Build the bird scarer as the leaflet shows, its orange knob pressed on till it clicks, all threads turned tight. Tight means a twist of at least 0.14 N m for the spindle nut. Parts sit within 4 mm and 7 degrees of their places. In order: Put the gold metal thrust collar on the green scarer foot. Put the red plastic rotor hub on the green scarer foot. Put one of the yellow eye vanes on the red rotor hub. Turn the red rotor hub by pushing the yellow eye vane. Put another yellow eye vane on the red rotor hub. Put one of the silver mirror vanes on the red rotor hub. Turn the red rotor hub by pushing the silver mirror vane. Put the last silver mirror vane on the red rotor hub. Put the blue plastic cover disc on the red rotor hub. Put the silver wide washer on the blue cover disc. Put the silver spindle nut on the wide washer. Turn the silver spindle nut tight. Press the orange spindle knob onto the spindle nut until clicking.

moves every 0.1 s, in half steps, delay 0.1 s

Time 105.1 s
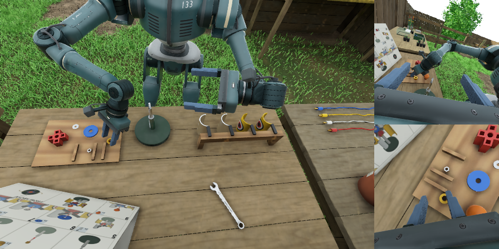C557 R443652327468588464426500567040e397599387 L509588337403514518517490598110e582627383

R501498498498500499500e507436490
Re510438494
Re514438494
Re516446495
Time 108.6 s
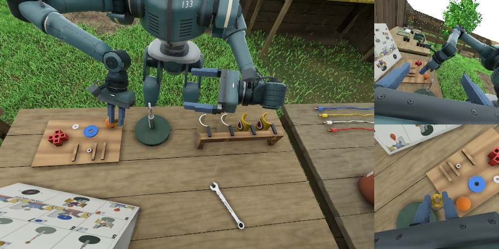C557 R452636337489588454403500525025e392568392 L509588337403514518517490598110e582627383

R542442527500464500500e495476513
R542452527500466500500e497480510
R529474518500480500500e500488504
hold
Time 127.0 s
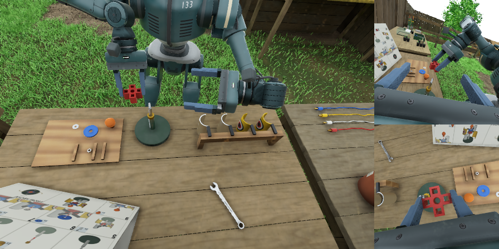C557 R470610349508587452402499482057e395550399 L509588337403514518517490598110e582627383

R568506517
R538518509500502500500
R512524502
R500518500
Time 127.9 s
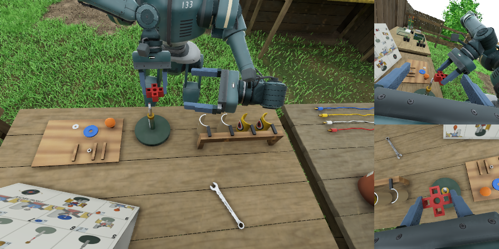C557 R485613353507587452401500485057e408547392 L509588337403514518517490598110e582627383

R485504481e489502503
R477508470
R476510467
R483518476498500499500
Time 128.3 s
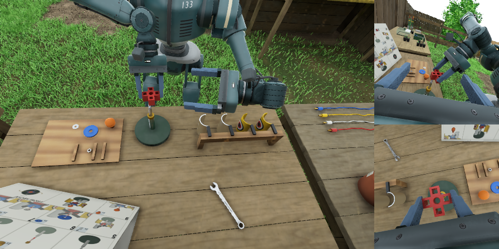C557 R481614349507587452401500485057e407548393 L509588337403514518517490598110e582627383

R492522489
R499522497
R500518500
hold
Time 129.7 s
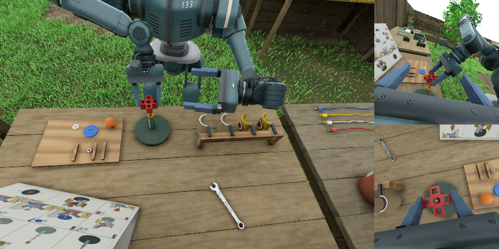C557 R480621346508587451401500485057e405552391 L509588337403514518517490598110e582627383

R499512502
R500512500
R498512499
R498512499
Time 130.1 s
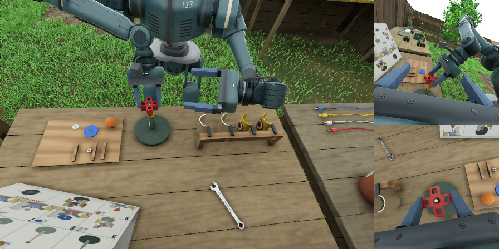C557 R480624347508587451401500484057e405554390 L509588337403514518517490598110e582627383

R498512499
R498512499
R498512499
R498512499e507498499
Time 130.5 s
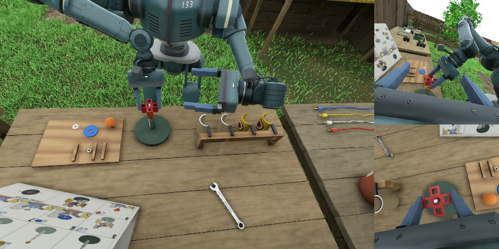C557 R480626347508587451401500484057e406555389 L509588337403514518517490598110e582627383

R498512499
R498512499
R498512499
R498512499
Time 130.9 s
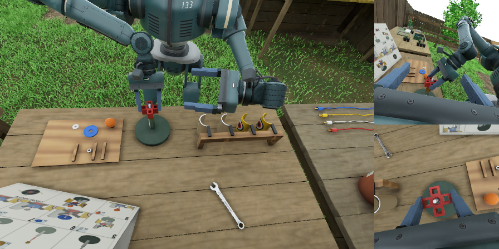C557 R480629347508587451401500485057e406555389 L509588337403514518517490598110e582627383

R498512499
R498512499
R498512499
R498512499
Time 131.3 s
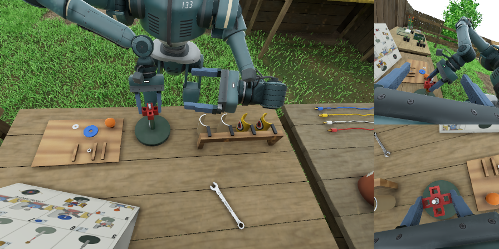C557 R480631347508587451401500485057e407557388 L509588337403514518517490598110e582627383

R498512499
R498510499
hold
hold
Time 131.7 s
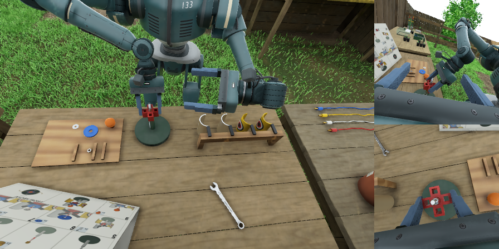C557 R480633346508587451401500485057e407558387 L509588337403514518517490598110e582627383

Le514492503
Le537474506
Le553460507
L500500500e554456508
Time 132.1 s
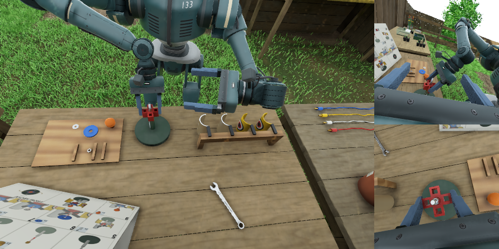C557 R480633346508587451401500485057e407558387 L509588337403514518517490598110e586624383

Le550454508
Le544450507
L500498500e539450507
Le533450506
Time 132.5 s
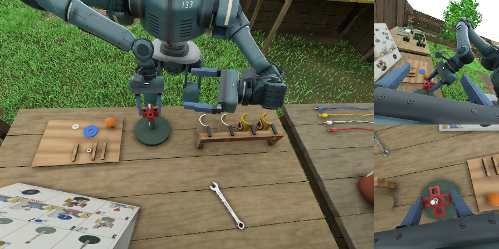C557 R480633346508587451401500485057e407558387 L509588337403514518517490598110e596615385

Le529452506
Le525448504
L500500500500502500500e522448505
L500500500e518452505
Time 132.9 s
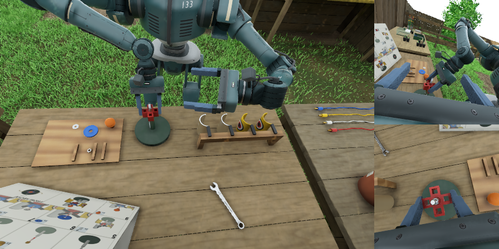C557 R480633346508587451401500485057e407558387 L509588337403514518516490598110e603604386

Le515454506
Le512454504
L498500499e508454502
Le509454505
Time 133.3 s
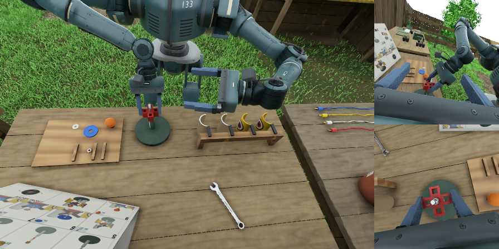C557 R480633346508587451401500485057e407557387 L509588337403514518517490598110e606594387

Le505464503
hold
hold
hold
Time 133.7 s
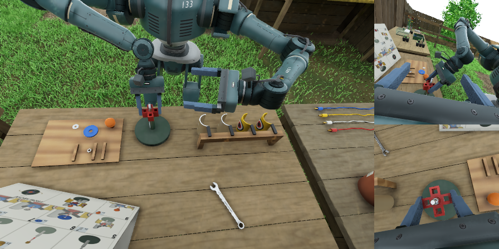C557 R480633346508587451401500485057e407557387 L509588337403514518517490598110e607587388

hold
R500500500
hold
hold
hold
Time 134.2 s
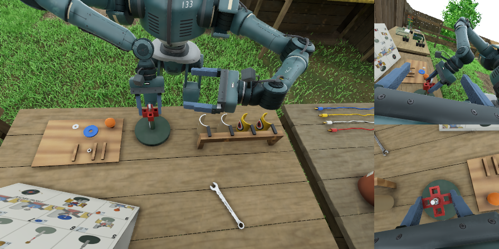C557 R480633346508587451401500485057e407557387 L509588337403515518517490598110e607587388

R500500500500500500517 L506504501503494499460
R499498502 L515510501505488496460
R497490510 L530520500507480490460
R494480520 L537526499512472486460
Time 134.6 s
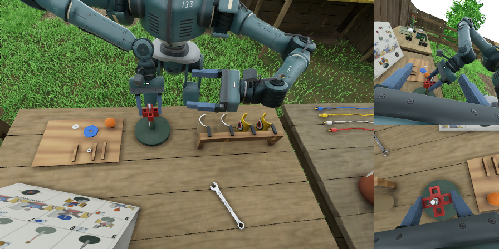C557 R480633347508587451401500485057e407557387 L511589337402516513511488599096e609587390

R488464536 L543530500513468484460
R477456544502504501500 L545530501512468481460
R452460545502508501500 L547532500514468482460
R425468544502510501500e433482555 L547532500514468482468
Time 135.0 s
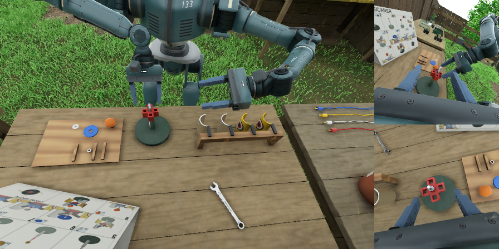C557 R476625354506587451401500486074e403553391 L520596337404528493486479597060e617585400

R408476542501512498500e422492568 L547534500514466482500
R402482537500514500500 L547532500512466481500
R399492524502516501500 L549532501514468482500
R396504509504516502500 L549534501514468482500
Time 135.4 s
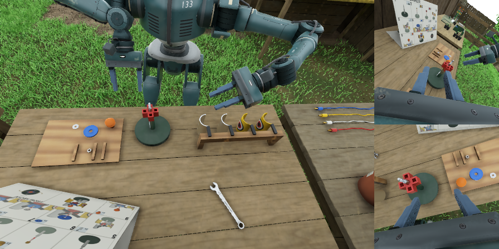C557 R457620362502587451400500495074e387552405 L531603337413541473460473588032e623584411

R399520486503516499500e436540562 L549534501514466482500
R404534468502516501500e454540546 L549532501514466482500
R411542454502514501500e469540529 L552532500514468482500
R420548447502514501500e478536516 L554534501514468482500
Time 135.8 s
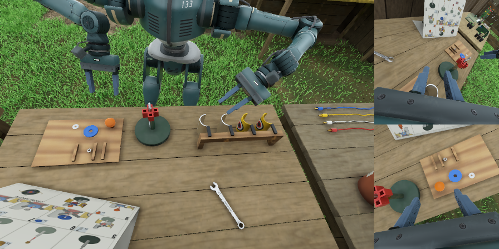C557 R436625358497588452400500507074e373560418 L541609337427555459437472573032e626584420

R428546449502514501500 L553534503514466482500
R438538454499512502500 L553532503514466482500
R457526466499508502500e491530500 L553532503514466482500
R473516479e493526501 L554532505514466482500
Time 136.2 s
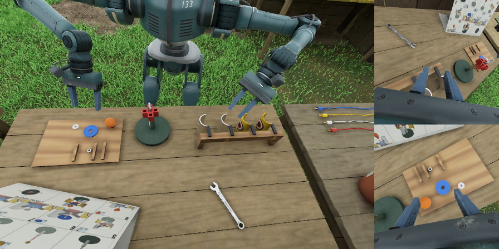C557 R422634348493588454401500516074e370567420 L552616337446567449419475553032e627585425

R487508491500502500500 L554532505514466482500
L554530505514466482500
L553530507514468482500
L553530507513468484500
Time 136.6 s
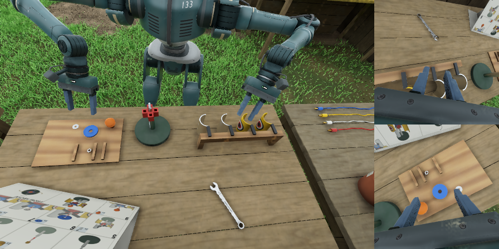C557 R420635346492588454401500517074e369570420 L564623339469578446406482529032e628586427

L554532508513466484500
L554530510514466482500
L547528509514470482500
L544524507510474485500
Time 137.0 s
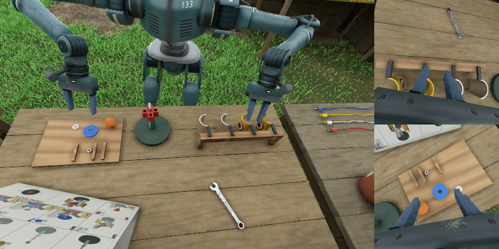C557 R420635346492588454401500517074e369570420 L575629341492586449400493504032e628586427

L533518506508480489500
L521512504505486494500
L508506502502494496500
hold
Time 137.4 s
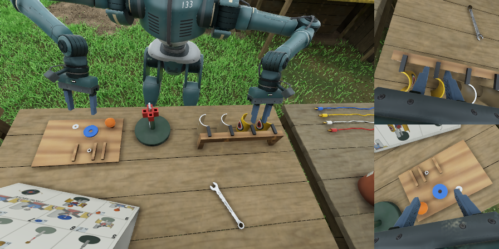C557 R420635346492588454401500517074e369570420 L581633341504588453400500490032e627585425

hold
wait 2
L497512496
L496526491
L494538490
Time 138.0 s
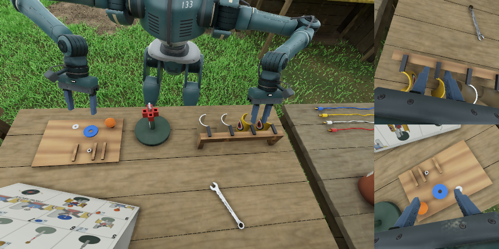C557 R420635346492588454401500517074e369570420 L581634341505588453400500491032e627586425

L493542492e496496487
L496536495
L499526497500502500500
L500514500
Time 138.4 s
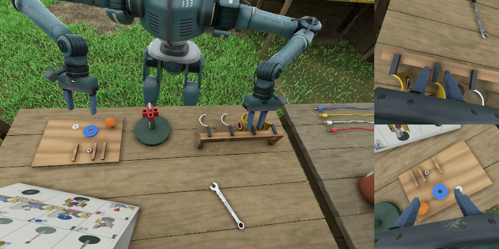C557 R420635346492588454401500517074e369569420 L580642340505588453400500491032e626585422

hold
hold
L500500500500500500468
hold
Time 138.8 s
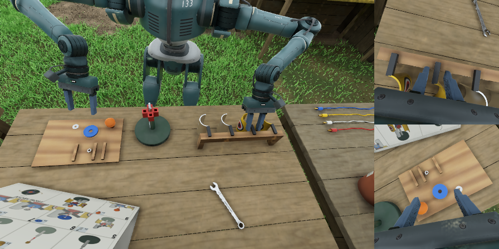C557 R420635346492588454401500517074e369569420 L580643340504588453400500492032e626585422

hold
hold
hold
hold
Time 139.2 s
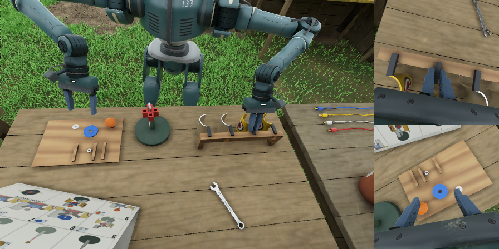C557 R420635346492588454401500517074e369569420 L580644340504588453400500492011e626585422

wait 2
L498484499
L498466499
L498448499500506500500
L497440501499512502500
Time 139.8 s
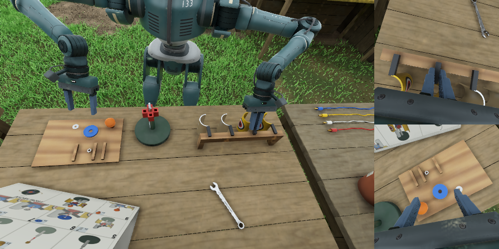C557 R420635346492588454401500517074e369569420 L580640340505588453400501491011e626585422

L493428501499522502500
L481424501500532500500
L458436503501538498500
L435452504500540500500
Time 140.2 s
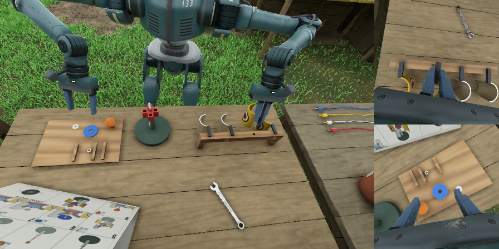C557 R420635346492588454401500517074e369569420 L578626340497588453400500507011e627584424

L418464507500540500500e488478467
L409470509500540500500e484472458
L405474509500538500500e478472450
L405478509502538501500e477470450
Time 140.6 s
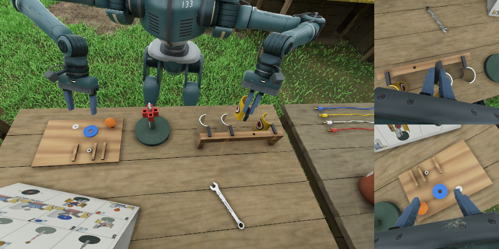C557 R420635346492588454401500517074e369570420 L562617341484588456406501535011e625580417

L408482508500538500500
L408486508500540500500
L407492510502540501500
L407496510501538503500
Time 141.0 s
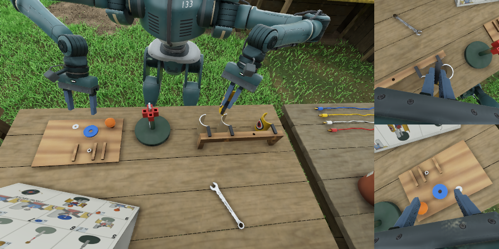C557 R420635346492588454401500517074e369570420 L542613343473589463420501560011e619574406

L409504511499538502500
L409508511499540502500
L409514511500540500500e450488445
L406518512500538500500e445488444
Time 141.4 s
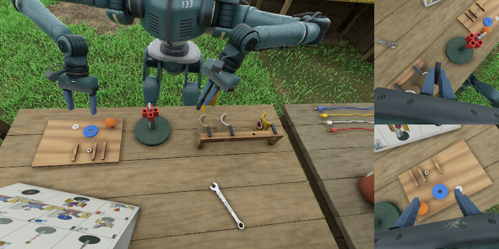C557 R420635346492588454401500517074e369570420 L522614346462588472441500580011e610571394

L408522513500538500500
L410524512500538500500
L416524510499536502500
L426520509499532502500
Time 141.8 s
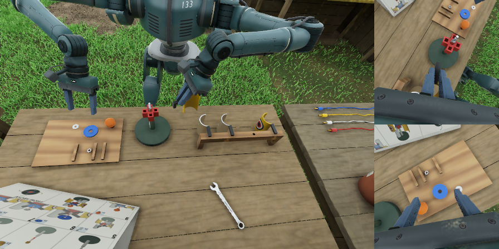C557 R420635346492588454401500517074e369570420 L503618348457589484466500594011e598570382

L446514508500524500500
L468508506500514500500
L486504502
hold
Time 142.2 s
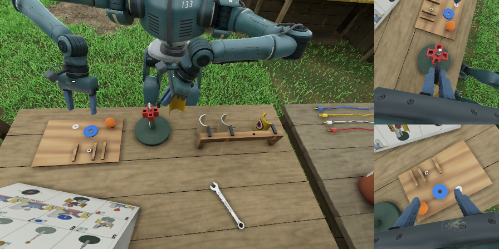C557 R420635346492588454401500517074e369570420 L490621350454589492483500599011e588572375

hold
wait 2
L500502500
L498504499
L495506497
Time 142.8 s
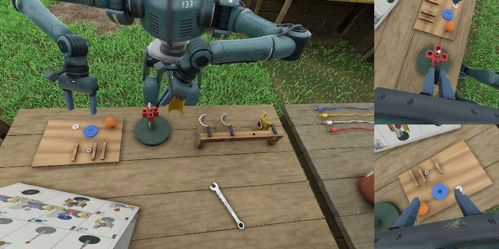C557 R420635346492588454401500517074e369570420 L490622350454588492483500599011e588572375

L494508495500498500500
L494508495500496500500
L495508497
L495508497500498500500
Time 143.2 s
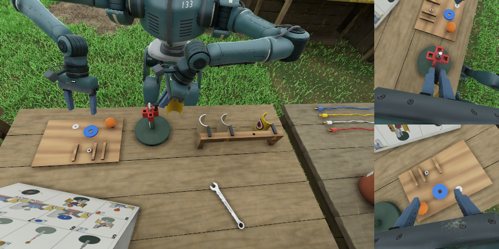C557 R420635346492588454401500517074e369570420 L489623349454588491482500598011e587573374

L496510498500498500500
L498510499
L500510500
L500510500
